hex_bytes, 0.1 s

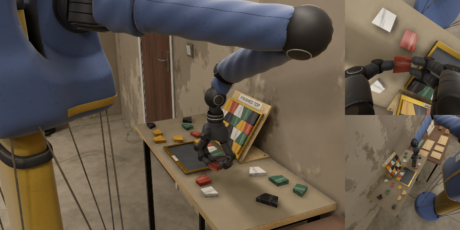R 137 610 1164, 0 100 0, -70 0 71, 36, tips 0 -30 159, 15 29 160, -15 27 160. Base. Camera 669, -1 33 94, 100 4 0

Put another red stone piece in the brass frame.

74D8718067FD802597DCA800800800800800800800800800800800800
